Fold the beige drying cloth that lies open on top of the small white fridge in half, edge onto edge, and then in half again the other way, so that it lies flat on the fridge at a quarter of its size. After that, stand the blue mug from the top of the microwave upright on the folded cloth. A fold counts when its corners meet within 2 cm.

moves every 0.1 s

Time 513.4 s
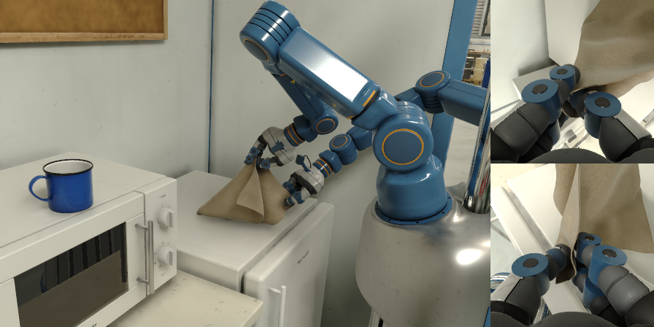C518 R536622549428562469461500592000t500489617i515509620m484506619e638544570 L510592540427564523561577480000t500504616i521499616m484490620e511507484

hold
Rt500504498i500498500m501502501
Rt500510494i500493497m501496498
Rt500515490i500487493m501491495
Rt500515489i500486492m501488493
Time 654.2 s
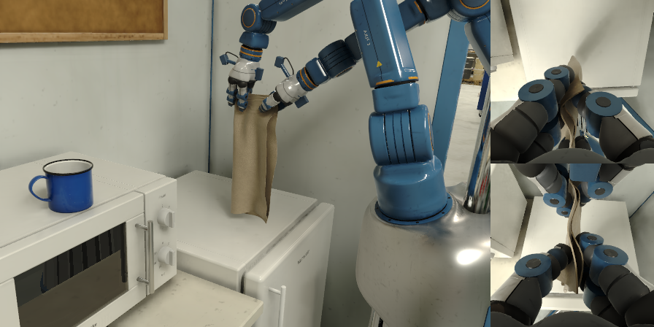C518 R517554543431561539549500587000t500489618i515512621m485510620e621483510 L497553554482598510549500587000t500505616i519493619m482491620e558476495

hold
hold
hold
hold
hold
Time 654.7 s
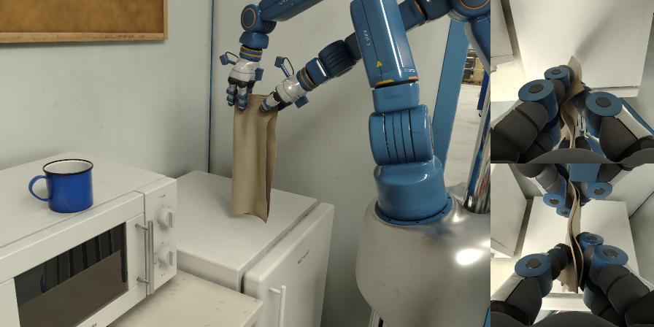C518 R517554543431561539549500587000t500489618i515512621m485510620e621483510 L497553554482598510549500587000t500505616i519493619m482491620e558477495

hold
hold
hold
hold
hold
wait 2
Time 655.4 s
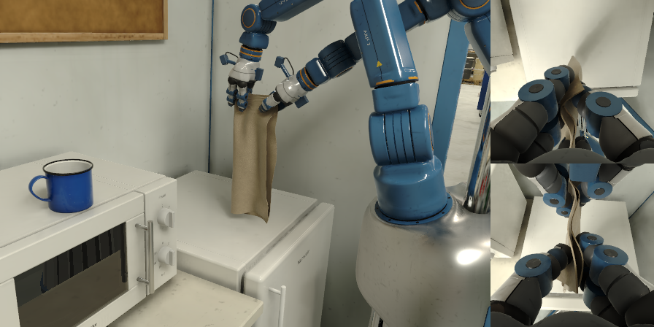C518 R517554543431561539549500587000t500489618i515512621m485510620e621483510 L497553554482598510549500587000t500505616i519493619m482491620e558477495

hold
hold
R499500498 L499500498
R498500496 L497500497
R496500494 L495500495
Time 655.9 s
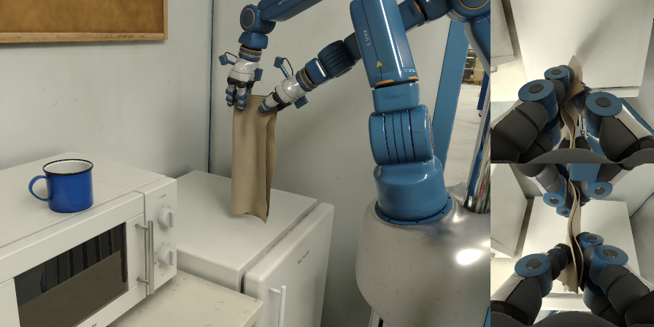C518 R516554542431561539549500587000t500489618i515512621m485510620e620483510 L496554553482598510549500587000t500505616i519493619m482491620e558476495

R494500492 L494499492
R492500489 L492499490
R491500486 L490500488500500501500
R488501484 L487500485
R487501483 L485499483501500501500
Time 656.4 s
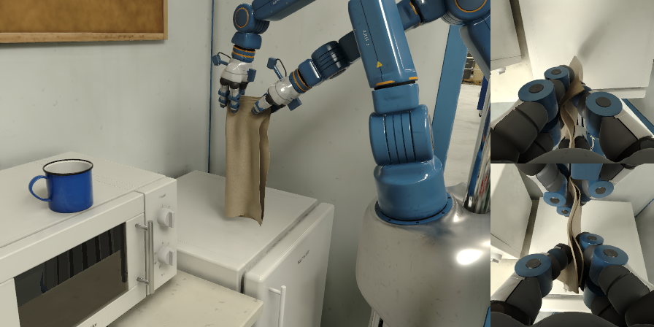C518 R511555535431561539549500587000t500489618i515512621m485510620e617485508 L491553547481598510549500587000t500505616i519493619m482491620e555476491

R486501481500500501500 L484500482
R485500480 L485500482501500501500
R486501481 L485499482
R486501482 L485499483
R487501484501500500500e490506489 L486500485500500501500
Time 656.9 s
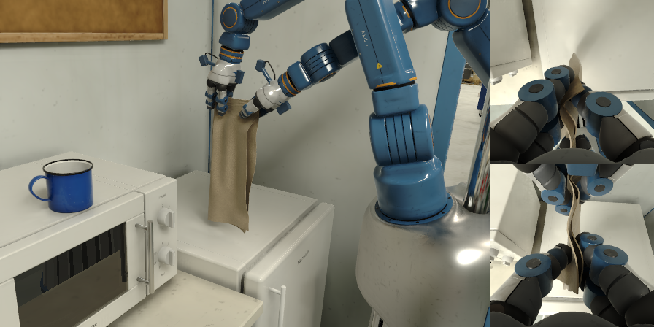C518 R503555525431561539549500587000t500489618i515512621m485510620e611488504 L483553537480597511549500587000t500505616i519493619m482491620e552475485

R489501485 L488500487
R492500487 L491499489
R494500491 L493499492501500501500
R496500494 L495499495
R498500495 L497500497
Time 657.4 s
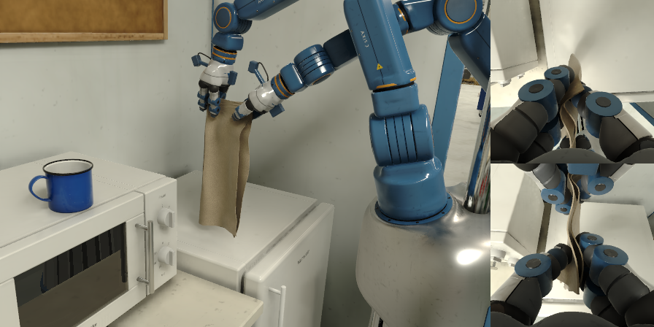C518 R499556521431560539549500587000t500489618i515512621m485510620e607491500 L480553532479597512549500587000t500505616i519493619m482491620e550475481

R499500497 L498500498
hold
hold
hold
hold
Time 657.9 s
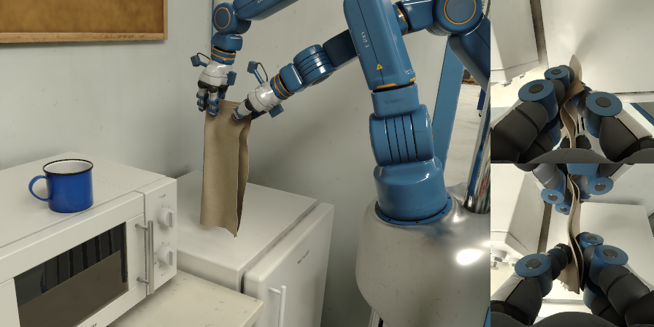C518 R499556520431560539549500587000t500489618i515512621m485510620e607491500 L479554531479597512549500587000t500505616i519493619m482491620e549475481

R501499499
hold
hold
hold
hold
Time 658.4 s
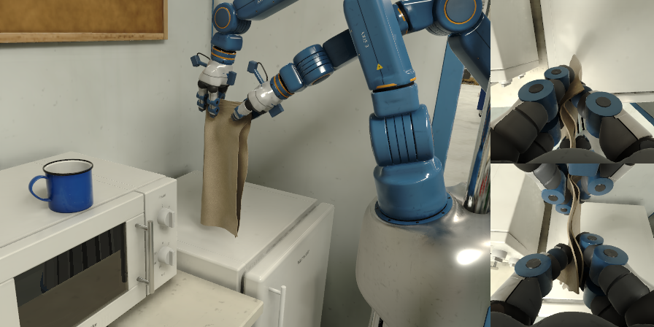C518 R499556520431560539549500587000t500489618i515512621m485510620e607491500 L479554531479597512549500587000t500505616i519493619m482491620e549475481

hold
hold
hold
hold
hold
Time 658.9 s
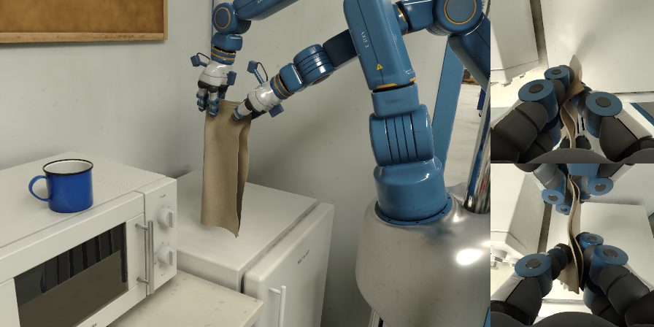C518 R499556520431560539549500587000t500489618i515512621m485510620e607491500 L479554531479597512549500587000t500505616i519493619m482491620e549475481

hold
hold
R502501501499500501500 L501501503
R503503503 L503503504
R505505506 L504505506499500501500
R506507508499500500500 L505506509498500501500
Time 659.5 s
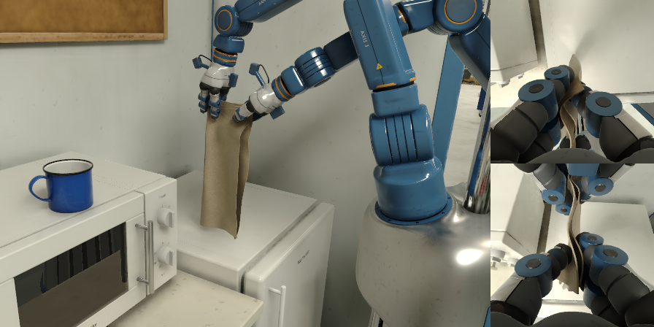C518 R500557522430560539549501587000t500489618i515512621m485510620e607491500 L480555533479597511550501587000t500505616i519493619m482491620e550476483

R508509511498500501500 L507508512498499501500
R510511514497500502500 L509510516498499502500
R512511517497500502500 L512512519497500502500
R514511521496500502500 L513511521496500502500
R516511523495500503500 L514510524496500503500
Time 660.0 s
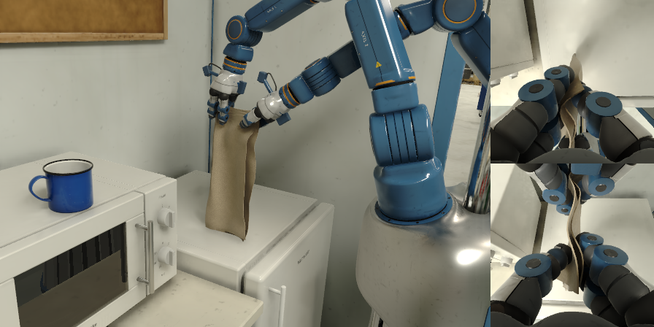C518 R504563530428560536549507587000t500489618i515512621m485510620e609490502 L485560541476597506549507587000t500505616i519493619m482491620e554477494

R517510525494500503500 L515509526495500504500
R517510525494500503500 L516509526495500504500
R516510524494500503500 L516510526495500504500
R516510524495500503500 L515511525495500503500
R515512523496500503500 L514512524496500502500
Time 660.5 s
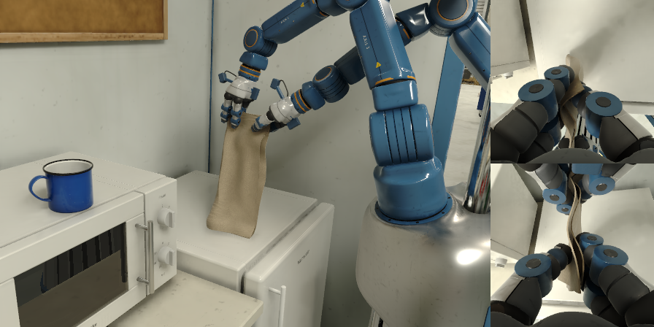C518 R513569545425559529548519585000t500489618i515512621m485510620e615491521 L494567557470595495548520586000t500505616i520493619m482491620e562483510

R515513523496500502500 L514513523497500502500
R515514522496499502500 L514514523497500503500
R515515522497499502500 L514514522497500502500
R515516522497500502500 L514515523497500502500
R514516521 L513516522
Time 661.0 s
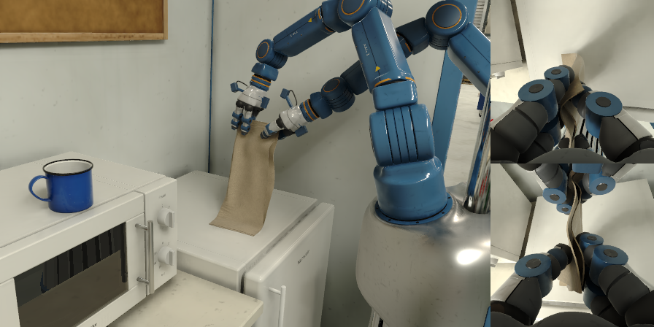C518 R520576557423558526547526584000t500489618i515512621m485510620e623498540 L500574569467594490547526584000t500505616i520493619m482491620e567492523

R514517521499500501500 L513517521499500501500
R514518520499500501500 L512517520
R514519520 L512518521
R513519520499500500500 L512518521499500501500
R513519520499500500500 L512518521
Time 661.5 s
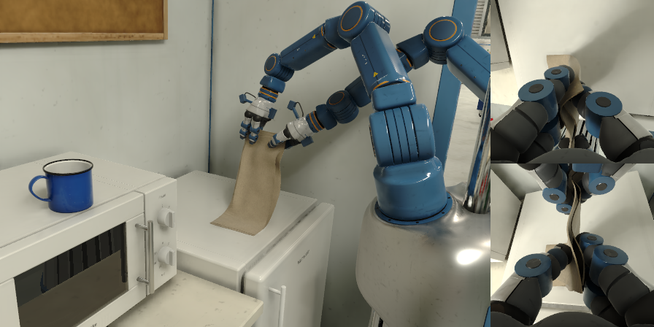C518 R526586568422558525547528583000t500489618i515512621m485510620e630508553 L507584581466593487547529584000t500505616i520493619m482491620e570502533

R514517521 L513517521501500500500
R515517521502499499500 L513516521503500499500
R514516520503499498500 L512516520503500498500
R513516519503500498500 L512515519503500498500
R512514518503500498500 L510513518503500499500
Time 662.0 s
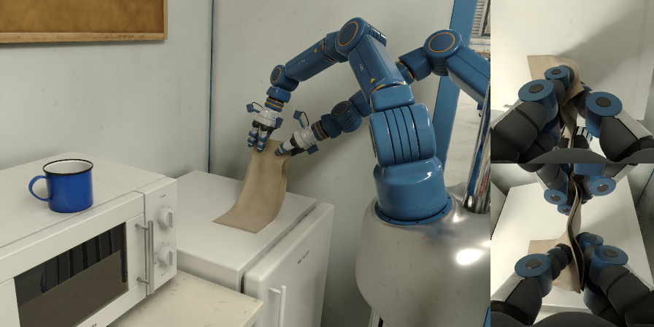C518 R533597581423558526548524585000t500489618i515512621m485510620e635516560 L514594593468594491547525585000t500505616i520493619m482491620e571511539

R511512516 L509511516503500499500
R509509512502500499500 L507508512503500499500
R507507509 L505506509
R505505506501500499500 L503504506
R503503504 L502502504501500500500
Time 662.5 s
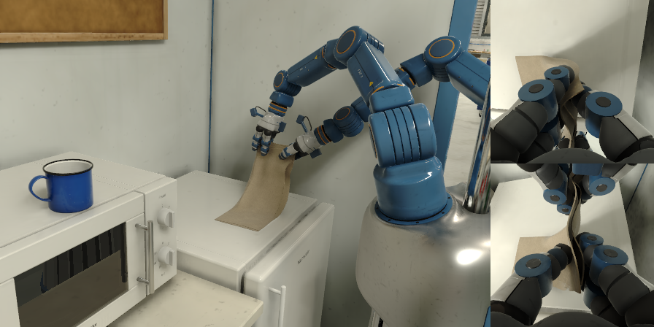C518 R537601587424558528548522585000t500489618i515512621m485510620e638520563 L517599599469595493548522585000t500505616i520493619m482491620e572516542

R502501502 L501500502
hold
hold
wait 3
R500501499502500499500 L499500499502500499500
R500502498503500498500 L499502499503500498500
